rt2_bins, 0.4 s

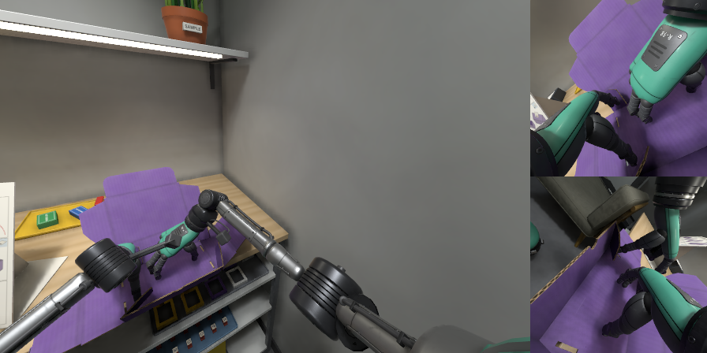R 608 -19 17, 21 6 -98, -21 98 2, 83, tips 14 -3 124, 23 96 125, 6 95 125, -10 41 65, -21 39 59. L 585 78 43, 15 2 -99, -97 -21 -15, 96, tips 15 11 123, 24 -101 125, 7 -107 125, -10 -41 66, -21 -39 60. Base. Head -26 17. Camera 149 -41 490, 81 -42 -41, -43 -90 6

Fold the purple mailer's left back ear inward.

0 128 128 128 128 128 128 38 128 128 128 128 128 128 128 128 128 128 128 128 128 128 128 115 166 131 114 123 128 0 128 128 128 127 129 128 128 128 128 128 128 128 128 128 128 128 128 128 128 128
